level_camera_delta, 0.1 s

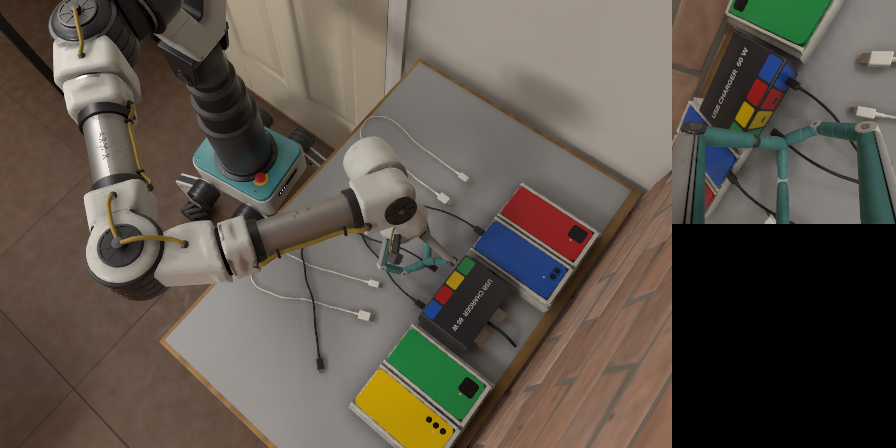R 118 942 272, 36 89 -28, -71 45 54, 0, tips 0 -2 164, 8 2 167, -8 2 167. Camera 955, -6 93 36, 100 6 0

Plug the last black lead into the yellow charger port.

R497500499500505500500t500505497i488495493m512495493
